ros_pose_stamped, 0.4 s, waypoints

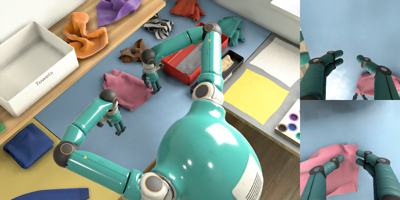R 426 -331 35, -2 1 -100, -95 31 2, 29, tips 0 -23 146, 12 23 147, -12 22 147. L 427 -10 116, 0 0 -100, 97 -24 0, 33, tips 0 25 146, 12 -25 147, -12 -24 147. Base. Camera -207 657 1614, 31 -48 -82, -87 -50 -4
right_pose: {position: {x: 0.4262, y: -0.3308, z: 0.0347}, orientation: {x: 0.589, y: -0.808, z: -0.010, w: 0.004}}
right_gripper: {position: 0.0288}
right_thumb: {thumb_x: 0.0000, thumb_y: -0.0234, thumb_z: 0.1455}
right_index: {index_x: 0.0115, index_y: 0.0227, index_z: 0.1466}
right_middle: {middle_x: -0.0115, middle_y: 0.0223, middle_z: 0.1466}
left_pose: {position: {x: 0.4266, y: -0.0103, z: 0.1160}, orientation: {x: -0.788, y: -0.616, z: 0.000, w: 0.001}}
left_gripper: {position: 0.0327}
left_thumb: {thumb_x: 0.0000, thumb_y: 0.0254, thumb_z: 0.1457}
left_index: {index_x: 0.0115, index_y: -0.0246, index_z: 0.1466}
left_middle: {middle_x: -0.0115, middle_y: -0.0242, middle_z: 0.1468}
base: {forward: 0.0000, left: 0.0000, turn_left: 0.000}

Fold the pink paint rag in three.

right_pose: {position: {x: 0.4306, y: -0.3307, z: 0.0353}, orientation: {x: 0.589, y: -0.808, z: -0.010, w: 0.004}}
right_gripper: {position: 0.0358}
right_thumb: {thumb_x: 0.0000, thumb_y: -0.0270, thumb_z: 0.1455}
right_index: {index_x: 0.0115, index_y: 0.0261, index_z: 0.1465}
right_middle: {middle_x: -0.0115, middle_y: 0.0260, middle_z: 0.1466}
left_pose: {position: {x: 0.4266, y: -0.0103, z: 0.1160}, orientation: {x: -0.788, y: -0.616, z: 0.001, w: 0.001}}
left_gripper: {position: 0.0325}
left_index: {index_x: 0.0115, index_y: -0.0247, index_z: 0.1465}
left_middle: {middle_x: -0.0115, middle_y: -0.0235, middle_z: 0.1467}
base: {forward: -0.0001, left: -0.0004, turn_left: 0.000}
